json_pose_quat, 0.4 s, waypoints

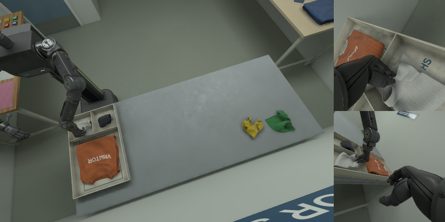R 501 -180 201, 25 27 -93, 63 68 37, 41, tips 13 12 105, 18 65 105, 4 66 106, -10 66 102, -24 67 92. L 538 123 45, -36 18 -92, -90 20 39, 0, tips 12 -32 105, 21 -38 104, 2 -40 106, -10 -38 102, -23 -40 92. Base. Camera 1002 782 1187, -36 3 -93, 27 96 -7
{"right": {"position": [0.501, -0.180, 0.201], "rotation": [0.070, 0.360, 0.913, 0.176], "gripper": 0.041, "thumb": [0.013, 0.012, 0.105], "index": [0.018, 0.065, 0.105], "middle": [0.004, 0.066, 0.106], "ring": [-0.010, 0.066, 0.102], "little": [-0.024, 0.067, 0.092]}, "left": {"position": [0.538, 0.123, 0.045], "rotation": [0.089, 0.604, -0.771, -0.183], "gripper": 0.000, "thumb": [0.012, -0.032, 0.105], "index": [0.021, -0.038, 0.104], "middle": [0.002, -0.040, 0.106], "ring": [-0.010, -0.038, 0.102], "little": [-0.023, -0.040, 0.092]}, "base": [0.000, 0.000, 0.000]}

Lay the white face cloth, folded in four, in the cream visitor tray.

{"right": {"thumb": [0.013, 0.012, 0.104], "middle": [0.004, 0.066, 0.105]}, "left": {"position": [0.543, 0.124, 0.047], "rotation": [0.075, 0.607, -0.775, -0.162], "thumb": [0.015, -0.053, 0.097], "index": [0.016, -0.029, 0.100], "middle": [0.004, -0.033, 0.103], "ring": [-0.010, -0.039, 0.102]}}
